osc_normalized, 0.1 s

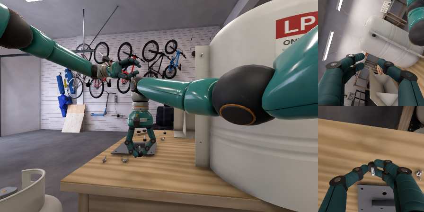R 521 192 682, 0 0 -100, -34 94 0, 10, tips 0 -14 145, 12 15 146, -12 13 146. L 631 266 1026, 6 -100 1, -37 -3 -93, 28, tips 0 23 146, 12 -22 147, -12 -22 146. Base. Head 16 0. Camera 171 25 846, 96 27 0, 27 -96 0

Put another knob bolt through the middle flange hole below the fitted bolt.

[0.000, 0.000, 0.000, 0.000, 0.000, 0.000, 1.00, 0.000, 0.000, 0.000, 0.000, 0.000, 0.000, 0.000, 0.000, 0.000, 0.000, 0.000, 0.000, 0.000, 0.000, 0.000, 0.57, 0.000, 0.000, 0.000, 0.000, 0.000, 0.000, 0.000, 0.000, 0.000, -0.062, -0.002, -0.066, 0.000, 0.000]
